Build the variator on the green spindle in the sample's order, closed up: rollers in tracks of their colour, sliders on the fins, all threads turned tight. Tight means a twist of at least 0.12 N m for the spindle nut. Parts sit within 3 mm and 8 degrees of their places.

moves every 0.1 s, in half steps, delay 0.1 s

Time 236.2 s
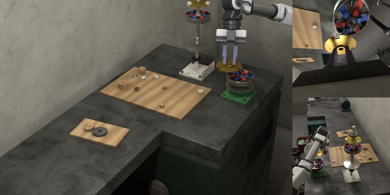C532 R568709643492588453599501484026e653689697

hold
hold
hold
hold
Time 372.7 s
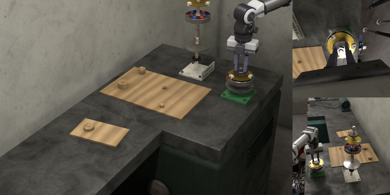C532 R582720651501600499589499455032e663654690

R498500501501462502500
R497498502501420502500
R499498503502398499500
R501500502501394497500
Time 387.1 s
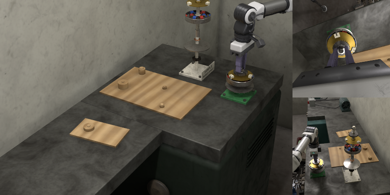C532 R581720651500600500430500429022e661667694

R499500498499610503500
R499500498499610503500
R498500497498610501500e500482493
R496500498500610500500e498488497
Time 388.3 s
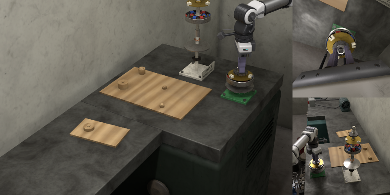C532 R582720651501600500502500600022e662657691

R494498501502588503500
R494498501502568503500e499496498
R494498501501558502500e497516506
R494498501501556502500
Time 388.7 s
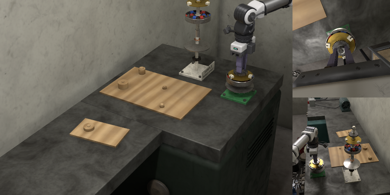C532 R582720651501600500563499577022e662656691

R494498501501554502500
R495498503501552502500e502496499
R495498503501534502500
hold
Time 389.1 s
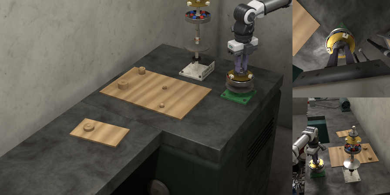C532 R582720651501600500590499544023e662656691

hold
R500500500500500500500
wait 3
R500500500500500500512
hold
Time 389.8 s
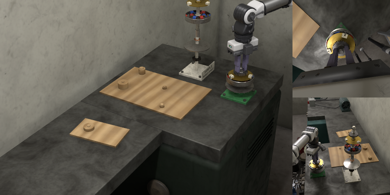C532 R582720651501600500591499542022e662656691

hold
hold
R500498500
R498482501501500502500
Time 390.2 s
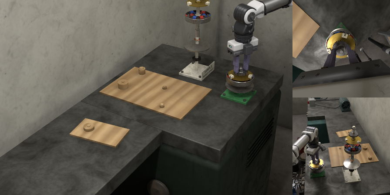C532 R582720651501600500591499542034e662656691

R497460499e500500500
R503440489e496510505
R511426475500502500500e495494499
R516420465
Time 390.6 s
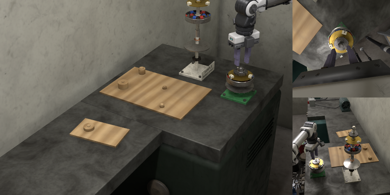C532 R582710649500600500591500542034e662657691

R521420457
R520426458e495470487
R515436463e479496501
R512454472e478506506
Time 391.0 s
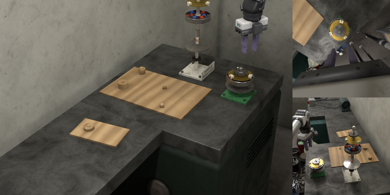C532 R586693641500600501591500541034e662650688

R509472483
R504484491
R501494497
hold
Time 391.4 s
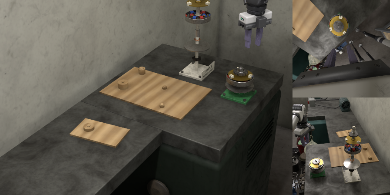C532 R588687637500600500591500541034e659649688

hold
hold
hold
hold
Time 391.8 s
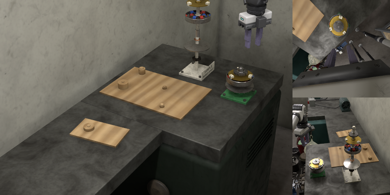C532 R588687637500600500591500541034e659649688

hold
hold
hold
hold
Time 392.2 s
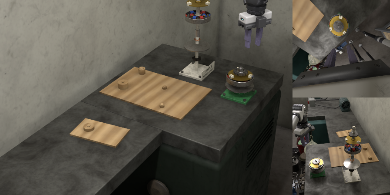C532 R588687637500600500591500541034e659649688

done
